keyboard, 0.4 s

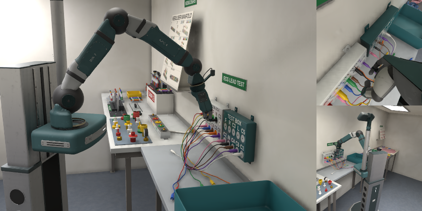R 211 355 1386, 12 75 65, 25 61 -75, 10, tips 16 29 107, 18 65 108, 7 44 65. Base. Camera 575, 0 22 98, 100 0 0

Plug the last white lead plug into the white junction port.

> a34 r21 w15 k2 q14 l5 index 0 -1 0 middle 0 0 5
